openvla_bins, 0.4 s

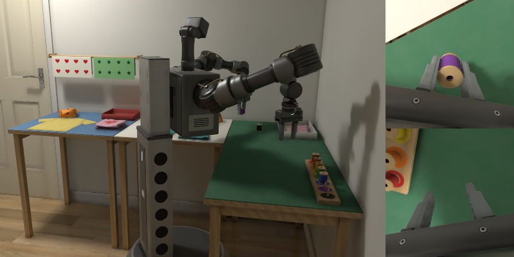R 410 38 1570, -1 97 24, -93 8 -36, 51. L 316 -107 2354, -1 97 25, 75 -16 64, 31. Base. Camera 1332, 1 -97 -25

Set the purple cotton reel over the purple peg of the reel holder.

128 128 128 128 128 128 117 148 136 81 128 113 125 50 128 128 128
